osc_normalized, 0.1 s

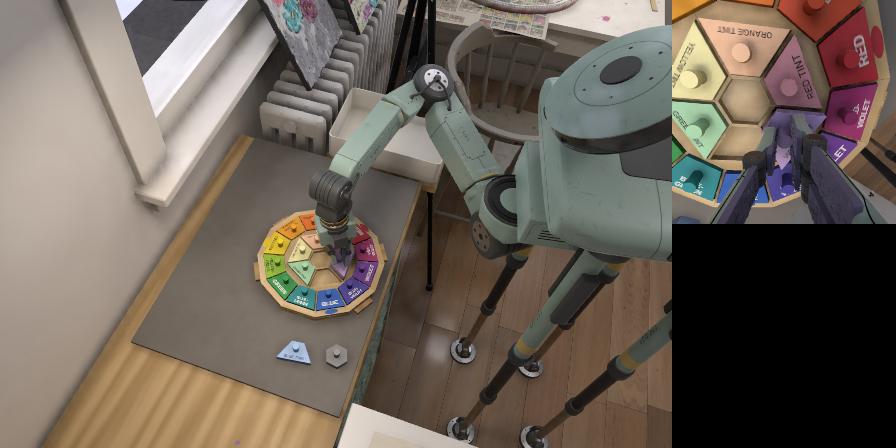R 577 41 67, -9 2 -100, -90 -43 8, 12. Base. Camera 492 725 1172, 8 -57 -82, -99 -16 2

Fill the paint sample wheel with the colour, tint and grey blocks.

[0.004, 0.000, -0.007, -0.001, -0.018, -0.005, 0.99, 0.000, 0.000, 0.000]
